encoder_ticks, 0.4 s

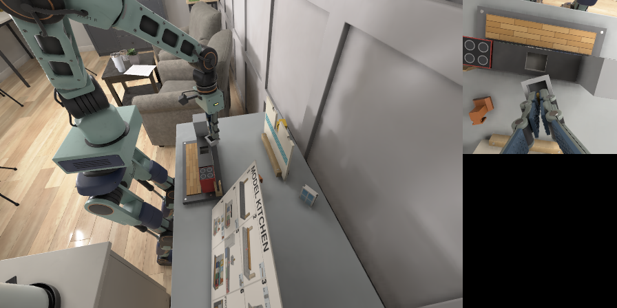R joints 59 35 70 126 -44 50 11, 406 -10 178, 0 0 -100, -45 89 0, 4. Torso joints 399. Base. Camera 429 -610 698, 4 68 -73, 99 -12 -5
2725,2441,2842,3480,1549,2614,2178,4,399,0,0,2048

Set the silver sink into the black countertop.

2752,2381,2818,3533,1594,2559,2336,0,400,0,0,2048
